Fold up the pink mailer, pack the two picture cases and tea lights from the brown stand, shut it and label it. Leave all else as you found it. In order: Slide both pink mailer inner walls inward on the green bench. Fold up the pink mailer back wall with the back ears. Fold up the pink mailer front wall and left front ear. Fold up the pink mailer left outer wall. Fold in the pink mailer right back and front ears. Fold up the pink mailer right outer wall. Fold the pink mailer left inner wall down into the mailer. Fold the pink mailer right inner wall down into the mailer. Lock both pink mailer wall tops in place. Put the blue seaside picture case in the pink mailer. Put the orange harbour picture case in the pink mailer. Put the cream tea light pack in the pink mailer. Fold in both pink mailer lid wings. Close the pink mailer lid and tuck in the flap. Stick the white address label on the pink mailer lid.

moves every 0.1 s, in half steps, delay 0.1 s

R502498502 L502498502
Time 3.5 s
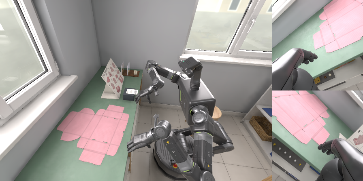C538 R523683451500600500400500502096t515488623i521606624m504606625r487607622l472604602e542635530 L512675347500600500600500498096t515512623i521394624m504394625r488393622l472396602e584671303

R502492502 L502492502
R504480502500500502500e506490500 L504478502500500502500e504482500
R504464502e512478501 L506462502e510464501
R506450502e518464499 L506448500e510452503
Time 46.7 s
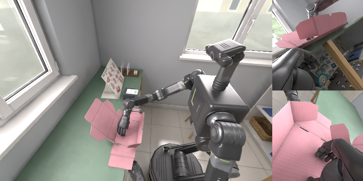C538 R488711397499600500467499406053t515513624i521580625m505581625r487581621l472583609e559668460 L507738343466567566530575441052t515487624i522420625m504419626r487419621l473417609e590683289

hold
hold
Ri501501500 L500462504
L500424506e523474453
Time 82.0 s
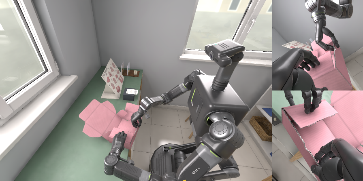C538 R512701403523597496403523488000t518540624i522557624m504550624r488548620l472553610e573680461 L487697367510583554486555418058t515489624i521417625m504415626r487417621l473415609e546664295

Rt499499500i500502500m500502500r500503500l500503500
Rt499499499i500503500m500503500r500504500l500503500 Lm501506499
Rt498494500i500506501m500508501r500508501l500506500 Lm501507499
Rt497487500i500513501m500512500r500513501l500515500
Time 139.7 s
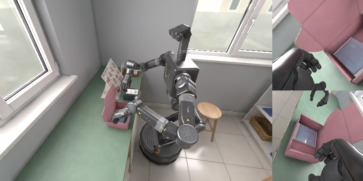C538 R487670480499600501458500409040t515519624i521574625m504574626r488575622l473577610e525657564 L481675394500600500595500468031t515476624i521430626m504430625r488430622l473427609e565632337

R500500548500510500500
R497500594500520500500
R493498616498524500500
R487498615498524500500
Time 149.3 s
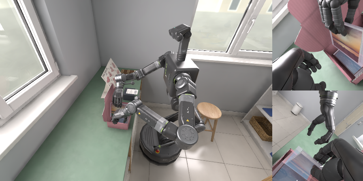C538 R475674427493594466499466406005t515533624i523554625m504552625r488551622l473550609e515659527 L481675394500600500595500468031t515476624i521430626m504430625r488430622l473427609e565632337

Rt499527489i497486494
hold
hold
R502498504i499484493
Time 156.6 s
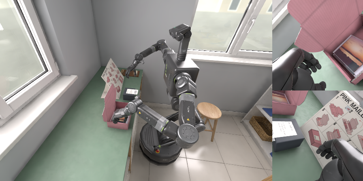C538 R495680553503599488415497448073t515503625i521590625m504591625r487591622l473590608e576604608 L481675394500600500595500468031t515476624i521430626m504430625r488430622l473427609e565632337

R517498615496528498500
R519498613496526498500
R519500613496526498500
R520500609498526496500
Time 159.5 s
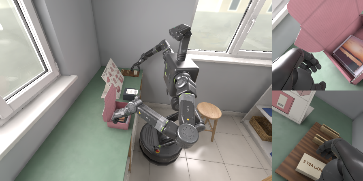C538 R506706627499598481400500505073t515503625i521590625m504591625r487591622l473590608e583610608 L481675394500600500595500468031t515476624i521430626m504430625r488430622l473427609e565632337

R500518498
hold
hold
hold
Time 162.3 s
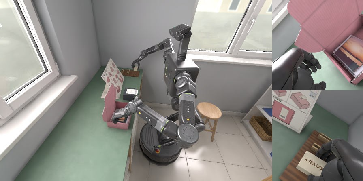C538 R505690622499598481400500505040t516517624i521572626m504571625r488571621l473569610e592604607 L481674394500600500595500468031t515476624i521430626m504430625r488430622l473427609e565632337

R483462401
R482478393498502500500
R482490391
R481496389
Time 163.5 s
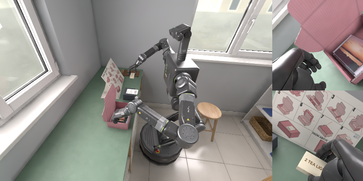C538 R495681556499598481400500506040t515517625i521572626m504571625r488571622l473570609e580607608 L481675394500600500595500468031t515476624i521430626m504430625r488430622l473427609e565632337

R482498391
R482500391
R482500391
R482498393e400584444
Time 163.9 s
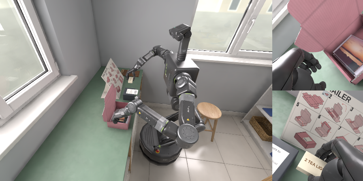C538 R491681533499598481400500507040t515517625i521572626m504571625r488571622l473570609e564627605 L481675394500600500595500468031t515476624i521430626m504430625r488430622l473427609e565632337

R482498391e399576432
R484500391e402570420
R484500393t501519496e410560411
R484498393500502500500e414552406
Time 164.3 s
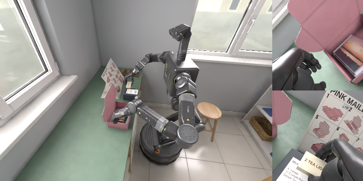C538 R488680513499598481400500507040t515517625i521572626m504571625r488571622l473570609e543644591 L481675394500600500595500468031t515476624i521430626m504430625r488430622l473427609e565632337

R484498391e419542398
R484500393e429532397
R484498395
R484498393
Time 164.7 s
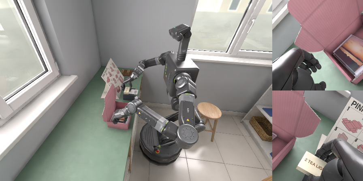C538 R484681487499598481400500508040t515517624i521572626m504571625r488571622l473570609e526653570 L481675394500600500595500468031t515476624i521430626m504430625r488430622l473427609e565632337

R484498395
R484498395e460504395
R486498394e466496395
R484498395e474494396
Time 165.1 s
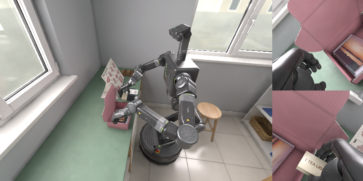C538 R480681464499598481400500507040t515517624i521572626m504571625r488571622l473570609e516656547 L481675394500600500595500468031t515476624i521430626m504430625r488430622l473427609e565632337

R484500395e482494395
R487516404e493498407
R489536416e503504420
R491556435e511510439
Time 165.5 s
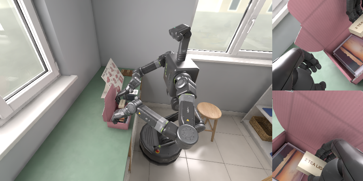C538 R477682442499598481400500507040t515517624i521572626m504571625r488571622l473570609e512655526 L481675394500600500595500468031t515476624i521430626m504430625r488430622l473427609e565632337

R493570453e505502458
R496570467e495488475
R496564479e494488481
R499550490e502500486
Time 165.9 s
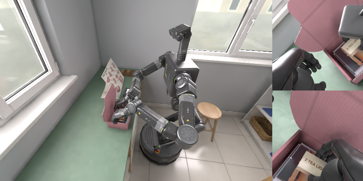C538 R475696430499598481400500507040t515517624i521572626m504571625r488571622l473570609e513655516 L481675394500600500595500468031t515476624i521430626m504430625r488430622l473427609e565632337

R502538498e507510493
R502520502
hold
R502498502500502500500
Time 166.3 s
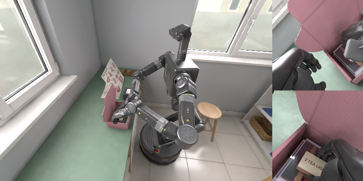C538 R475705428499598481400500507040t515517624i521572626m504571625r488571622l473570609e513655515 L481675394500600500595500468031t515476624i521430626m504430625r488430622l473427609e565632337

hold
hold
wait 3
R504498504
hold
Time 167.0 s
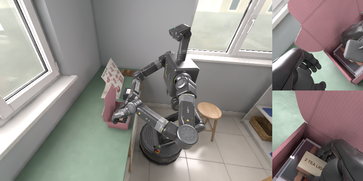C538 R475705428499598481400500508040t515517624i521572626m504571625r488571622l473570609e513655514 L481675394500600500595500468031t515476624i521430626m504430625r488430622l473427609e565632337

hold
Rt502518497m500494498
hold
Rt501511499i500494499m500496499r500499500
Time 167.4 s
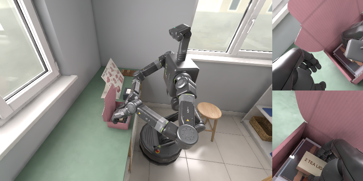C538 R475705429499598481400500508040t516517624i521572626m504571625r488571622l473570609e513656515 L481675394500600500595500468031t515476624i521430626m504430625r488430622l473427609e565632337

Rt499502500i500499500m500499500r499500500
Rt499500500i500501500m500501500r500501500l500501500
Rt499499500i500502500m500502500r500502500l500502500
Rt500499500i500502500m500503500r501503500l500503500
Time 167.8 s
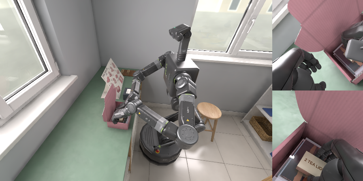C538 R475705429499598481400500508042t516515625i521573626m504572625r487571622l473570609e513656515 L481675394500600500595500468031t515476624i521430626m504430625r488430622l473427609e565632337

Rt500498500i500502500m500503500r500503500l500504500
Rt500494500i500508500m500508500r500509500l500511500
Rt500492500i500511500m500511500r500512500l500512501
Rt500495500
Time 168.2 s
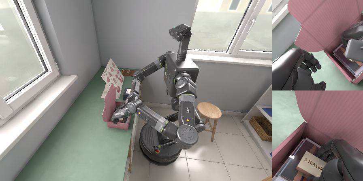C538 R475705429499598481400500508049t515513625i521577626m504577626r488576622l473576609e513656515 L481675394500600500595500468031t515476624i521430626m504430625r488430622l473427609e565632337

hold
Rl500503500
Rl499503500
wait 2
R502488502
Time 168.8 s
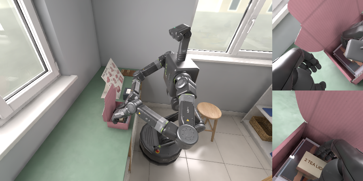C538 R475705429499598481400500508063t515507625i521585626m504585625r488586622l472588609e513656515 L481675394500600500595500468031t515476624i521430626m504430625r488430622l473427609e565632337

R502466502e490482501
R500446502e478462501
R500438502e474454501
R502448502e482466500
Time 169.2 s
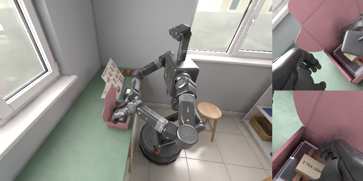C538 R475699429498598481400500508063t515507625i521585626m504585625r488586622l472588610e511652515 L481675394500600500595500468031t515476624i521430626m504430625r488430622l473427609e565632337

R502472502
R502490502
hold
hold
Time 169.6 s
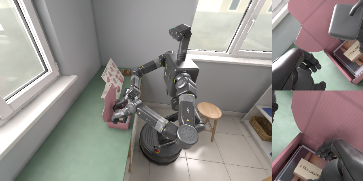C538 R475692429499598481400500508063t515507625i521585626m504585625r488586622l472588610e509647515 L481675394500600500595500468031t515476624i521430626m504430625r488430622l473427609e565632337

R510460521498502500500t500503500i500497500m500495500r500496500l500497500e484470518
R519420542498504502500t500509500i500492500m500490500r500490500l500492500e474448537
R520400553498504502500t500510500i500490500m500488500r500488500l500490499e475446543
R521402549500504500500t500510500i500489500m500489500r500489500l500490499e482454536
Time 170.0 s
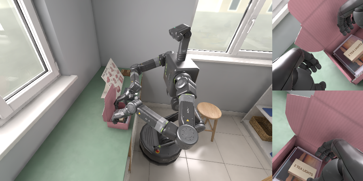C538 R477682434497598480401499510052t515513625i521580626m504578626r488579622l473582610e506642520 L481675394500600500595500468031t515476624i521430626m504430625r488430622l473427609e565632337

R517400546t500509500i500494500m500495500r500495500l500497500e484454530
R515400548502500500500t500504500i500495500m500497500r500497500l500496500e484448530
R514404554504498500500t499504500e483424540
R517412564506496501500t500504499i500496499m500498499e486396555
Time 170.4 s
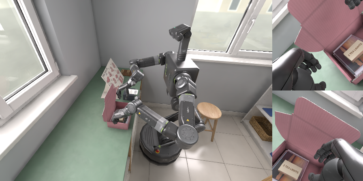C538 R481662444497598480401499511034t516522625i521571626m504571626r488571622l473574609e502632527 L481675394500600500595500468031t515476624i521430626m504430625r488430622l473427609e565632337

R521432581508496501500t500502500i500499500m500499500e496392572
R523454595508498501500e507428583
R523474601508498501500t500499500i500501500m500501500e516468588
R516488605508496503500e525488594
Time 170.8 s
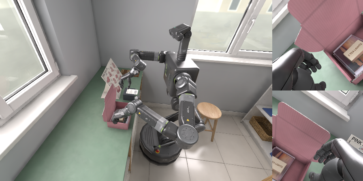C538 R484649461496599485400497509031t515524625i521570626m504569625r488571622l473573609e501613542 L481675394500600500595500468031t515476624i521430626m504430625r488430622l473427609e565632337

R500494607510494503500e535492601
R480498604510496501500e540498593
R453500591510496501500e539502579
R435500577510496503500e537496567
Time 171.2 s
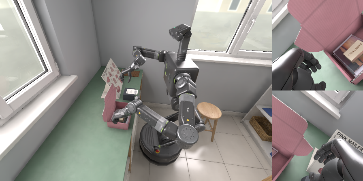C538 R482649483494599491400495506032t515524624i521570625m504570625r488571622l473573609e508612563 L481675394500600500595500468031t515476624i521430626m504430625r488430622l473427609e565632337

R422498570508496503500e531506548
R414498565508496503500
R412500562508496503500
R419498559507496505500
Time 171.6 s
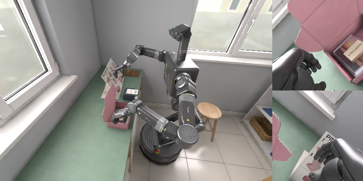C538 R465649497493600497400493502032t515524624i521570625m504570625r488571622l473573609e515613573 L481675394500600500595500468031t515476624i521430626m504430625r488430622l473427609e565632337

R449496538
hold
hold
R504498500
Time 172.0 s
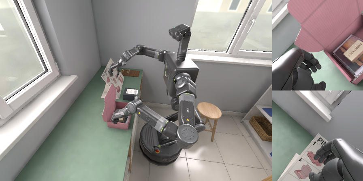C538 R456649504492600500400492500032t515524624i521570625m504570625r488571622l473573609e517613576 L481675394500600500595500468031t515476624i521430626m504430625r488430622l473427609e565632337

hold
hold
L502496504
R502500500 L504496504
L504496504
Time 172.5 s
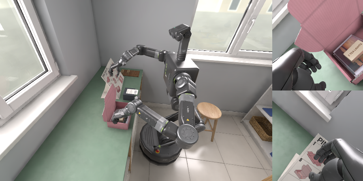C538 R456649504491600500400491500032t515524624i521570625m504570625r488571622l473573609e517613576 L481675394500600500595500468031t515476624i521430626m504430625r488430622l473427609e565632337

hold
hold
hold
B498506498
B494517493
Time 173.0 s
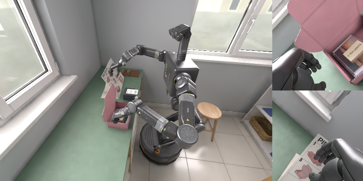C538 R456649503491600500400491500032t515524624i521570625m504570625r488571622l473573609e517613576 L481675394500600500595500468031t515476624i521430626m504430625r488430622l473427609e565632337

B490529487
B486540483
B483549480
B482555478
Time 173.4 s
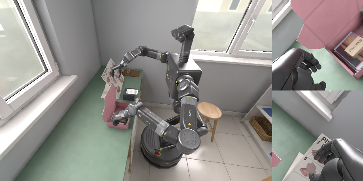C538 R460649499491600500400491503032t515524624i521570625m504570625r488571622l473573609e524613567 L482674389500600500594500465031t515476624i521430626m504430625r488430622l473427609e565631327

B482557476
B482556476
B482552478
B485544482
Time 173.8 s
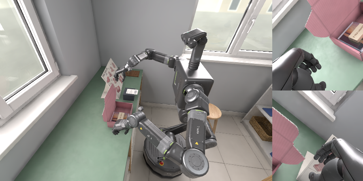C538 R471649483491600501401491510032t515524624i521570625m504570625r488571622l473573609e540613547 L485675372500600500591500459031t515476624i521430626m504430625r488430622l473427609e563632305

B488535485
B492523490
B496510495
hold
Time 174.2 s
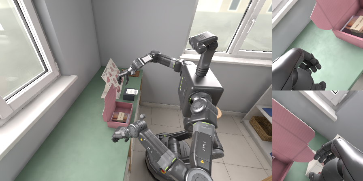C538 R478649470491600502402491515032t515524624i521570625m504570625r488571622l473573609e549613534 L486675358500600501589500454031t515476624i521430626m504430625r488430622l473427609e561632290

hold
hold
hold
hold
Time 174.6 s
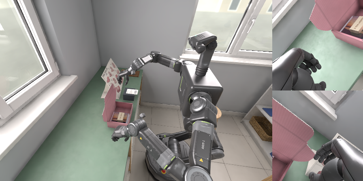C538 R478649472491600501402491516032t515524624i521570625m504570625r488571622l473573609e549613534 L486674360500600500588500453031t515476624i521430626m504430625r488430622l473427609e561632290

hold
hold
R502498504
hold
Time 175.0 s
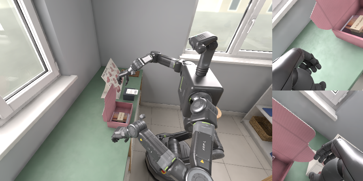C538 R478649470491600501402491515032t515524624i521570625m504570625r488571622l473573609e549613533 L486675359500600500589500454031t515476624i521430626m504430625r488430622l473427609e561632290

hold
R466508501498510492500 L481476533500494504500
R430520505495520484500 L460454564502488506500
R414526507495524478500 L447444578502486508500
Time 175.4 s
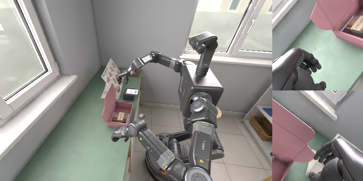C538 R476649471493600501402493518032t515524624i521570625m504570625r488571622l473573609e547614532 L485673361499600500589501455031t515476624i521430626m504430625r488430622l473427609e558634292

R420524509495524480500 L447446578502486508500
R452514506498516488500 L451444578502486508500
R486504503 L453442578502484508500
L455442580502484508500
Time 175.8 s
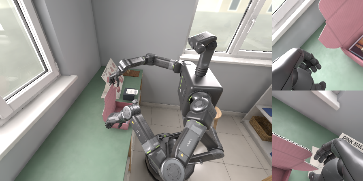C538 R460655472507600498406508533032t515524624i521570625m504570625r488571622l473573609e538614520 L473662377494600502593506465031t515476624i521430626m504430625r488430622l473427609e541641306

R504496504 L451448580502484508500
L443462578500476500500
L437480575498468490500
L434502565497460478500
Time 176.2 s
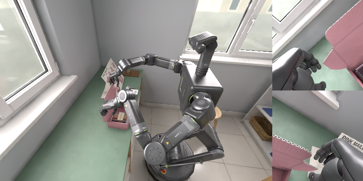C538 R461654472507600498406507533032t515524624i521570625m504570625r488571622l473573609e538614520 L463653392490599503596510475031t515476624i521430626m504430625r488430622l473427609e525641325

L444520548497460474500
L469518527497474482500
hold
hold
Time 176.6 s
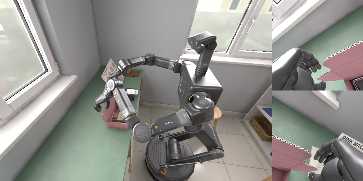C538 R460655472507600498406507533032t515524624i521570625m504570625r488571622l473573609e538614520 L451654404506600500600494502031t515476624i521430626m504430625r488430622l473427609e515636346

hold
hold
hold
L500500498
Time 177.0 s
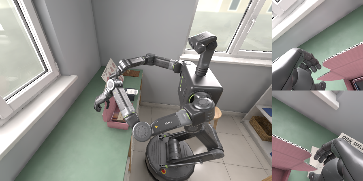C538 R461654472507600498406507533032t515524624i521570625m504570625r488571622l473573609e538614520 L451654404506600500600494503031t515476624i521430626m504430625r488430622l473427609e515636346

R500498498
hold
L502498498
hold
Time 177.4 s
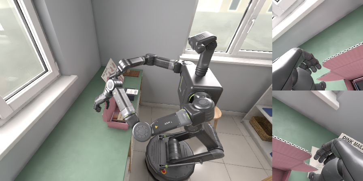C538 R460654472507600498406507533032t515524624i521570625m504570625r488571622l473573609e538614520 L450655404506600500600494503031t515476624i521430626m504430625r488430622l473427609e515636346

hold
R502522500t500505500i500495500m500496500r500495500l500495500 L502522500t500495500i500506500m500504500r500505500l500505500
R502548500500498500500e502518500 L500548500e508518494
R500562498t500505500i500495500m500496500r500494500l500495500 L500562498498500498500i500506500m500505500r500505500l500505500
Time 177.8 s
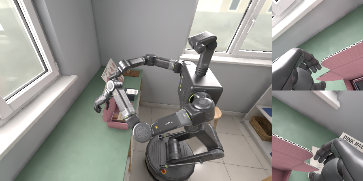C538 R460658472507600498406507533027t515526624i521567625m504568625r488568622l473570609e538615520 L450658404506600500600494503026t515474624i521433626m504432625r488432622l473430609e515637346

R500554498502498500500t500505500i500495500m500495500r500494500l500495500 L500554498t500496500i500506500m500505500r500505500l500505500
R502536498i500495500r500495500l500495500 L502534500t500496500i500506500m500505500r500505500l500505500
Rt500504500i500495500m500495500r500494500l500495500 L502512500i500506500m500505500r500505500l500505500
Rt500504500i500495500m500495500r500494500l500495500 Lt500496500i500506499m500505500r500505500l500505500
